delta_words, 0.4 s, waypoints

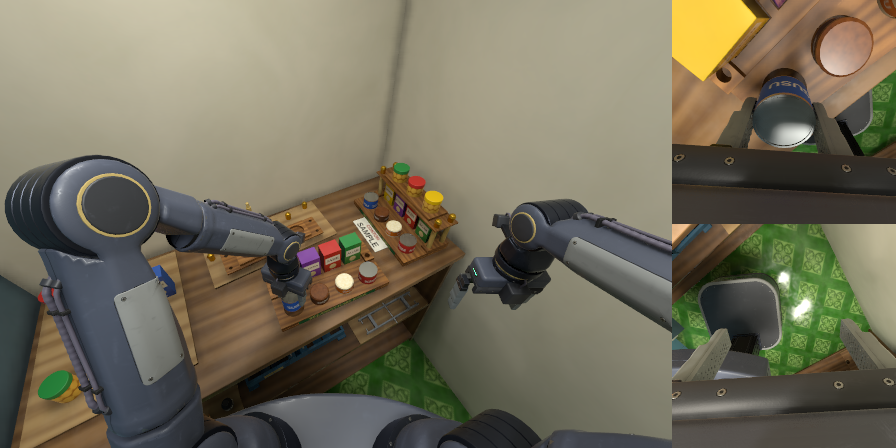R 292 494 254, 0 100 0, 100 0 -1, 110. L -118 645 348, -1 100 -1, 92 0 -39, 53. Base. Head 1 46. Camera 726, 0 73 69, 100 0 0

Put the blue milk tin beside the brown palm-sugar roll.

R right 0 tipaway 0 L right 1 down 18 cw 1 close 10 B500500500
